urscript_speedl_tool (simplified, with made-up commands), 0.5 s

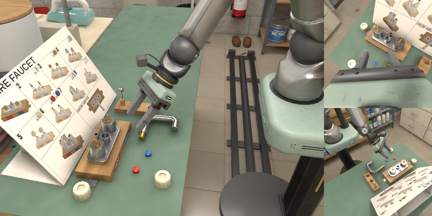R -75 511 599, -58 76 -29, -45 0 89, 57. Camera 644, -1 62 78, 100 1 0

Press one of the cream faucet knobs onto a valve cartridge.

speedl(in_tool([-0.093, -0.190, -0.076, 0.02, 0.01, -0.03]), a=5)
rq_move(124)
